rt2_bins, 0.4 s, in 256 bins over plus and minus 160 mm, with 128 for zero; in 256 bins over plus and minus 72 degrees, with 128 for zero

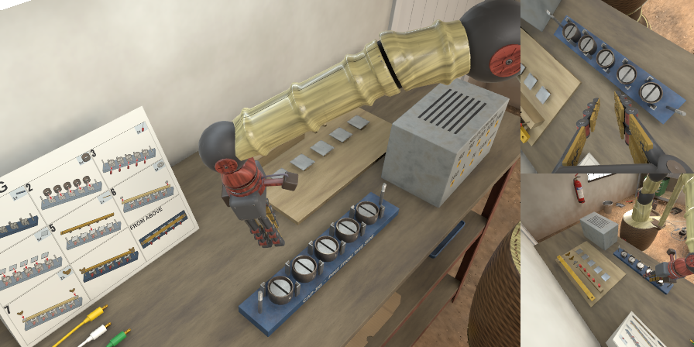R 448 483 953, -1 -35 -94, -77 60 -21, 30. Base. Camera -99 910 1740, 60 -44 -67, -59 -81 0

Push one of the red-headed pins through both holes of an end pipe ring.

0 182 102 135 101 138 160 196 128 128 128
